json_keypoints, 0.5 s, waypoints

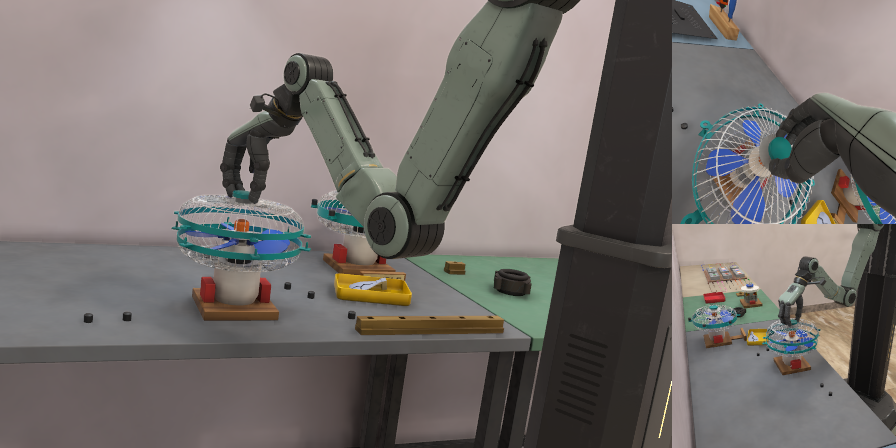R 634 -55 238, 0 0 -100, 99 -10 0, 36, tips 20 26 149, 31 82 150, 8 82 150, -14 52 68. Base. Camera -369 885 466, 62 -76 -20, -75 -65 12
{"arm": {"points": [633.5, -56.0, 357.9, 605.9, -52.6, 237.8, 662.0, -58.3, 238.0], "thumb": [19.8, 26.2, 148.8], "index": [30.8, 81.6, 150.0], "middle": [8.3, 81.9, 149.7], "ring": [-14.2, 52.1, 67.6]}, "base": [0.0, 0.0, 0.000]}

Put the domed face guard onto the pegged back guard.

{"arm": {"points": [636.8, -53.2, 348.5, 615.5, -54.9, 228.5, 657.1, -58.2, 228.5], "thumb": [21.7, 51.3, 142.6], "index": [29.1, 69.5, 146.8], "middle": [7.4, 69.9, 145.7], "ring": [-14.3, 52.2, 67.6]}, "base": [-0.1, 0.0, -0.001]}
